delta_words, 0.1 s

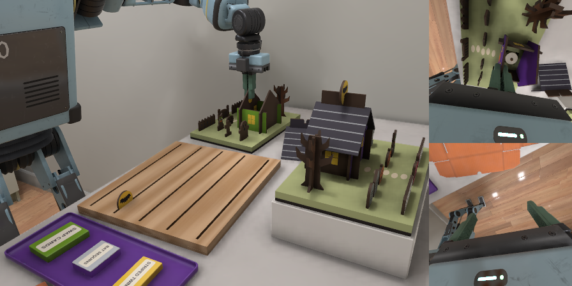R -648 178 352, 0 100 0, -67 0 -74, 110. L 88 322 1101, 0 100 0, 81 0 -59, 4. Base. Camera 1235, -2 40 92, 100 5 0

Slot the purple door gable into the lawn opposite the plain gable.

R right 1 L down 4 tipaway 0 close 4 B500500500
